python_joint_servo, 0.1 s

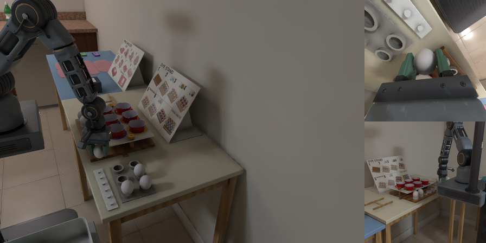R joints 30 35 126 0 19 -89, 365 -178 80, 1 0 -100, -86 52 -1, 43. Torso joints 594. Base. Camera 220 -1051 705, 44 75 -49, 88 -48 6
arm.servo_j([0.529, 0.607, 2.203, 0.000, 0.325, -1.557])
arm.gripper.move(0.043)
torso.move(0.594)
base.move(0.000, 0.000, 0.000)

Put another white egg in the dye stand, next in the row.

arm.servo_j([0.403, 0.548, 2.323, 0.009, 0.273, -1.552])
arm.gripper.move(0.037)
